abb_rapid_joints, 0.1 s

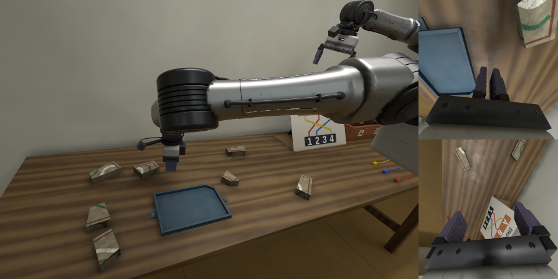R joints 107 18 -84 102 -72 89 -42, 444 23 467, 2 15 -99, 79 60 11, 94. L joints 20 84 -49 89 -96 60 89, 364 614 85, 0 0 -100, 100 -9 0, 10. Torso joints 465. Base. Camera -257 651 536, 85 -23 -47, -21 -97 10
T_ROB_R: MoveAbsJ [107.4,18.1,-84.0,101.7,-71.7,88.7,-41.9], vmax, fine, tool0;
T_ROB_R: g_MoveTo 94.0;
T_ROB_L: MoveAbsJ [19.6,84.0,-49.2,89.3,-96.1,60.5,89.3], vmax, fine, tool0;
T_ROB_L: g_MoveTo 10.3;
Set_torso [464.7];
Set_base [0.0,0.0,0.0];

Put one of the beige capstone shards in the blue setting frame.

T_ROB_L: MoveAbsJ [23.7,79.1,-47.0,80.4,-96.7,65.8,94.2], vmax, fine, tool0;
T_ROB_L: g_MoveTo 50.3;
Set_base [0.0,0.1,0.0];
